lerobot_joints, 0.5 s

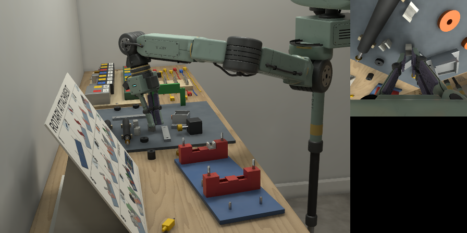R joints -33 108 89 87 72 106 2, 732 -62 45, -14 21 -97, -83 -56 0, 13. Torso joints 590. Base. Camera 1058 1336 483, -26 -92 -29, -96 29 -5
{"j1.pos": -33.3, "j2.pos": 108.3, "j3.pos": 89.3, "j4.pos": 87.5, "j5.pos": 72.3, "j6.pos": 106.4, "j7.pos": 1.6, "grip.pos": 11, "t1.pos": 590.4, "forward.pos": 0.0, "left.pos": 0.0, "turn_left.pos": 0.0}

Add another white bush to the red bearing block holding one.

{"j1.pos": -35.7, "j2.pos": 110.8, "j3.pos": 87.1, "j4.pos": 86.1, "j5.pos": 69.7, "j6.pos": 109.1, "j7.pos": 0.9, "grip.pos": 7, "t1.pos": 590.4, "forward.pos": 0.0, "left.pos": 0.0, "turn_left.pos": 0.0}
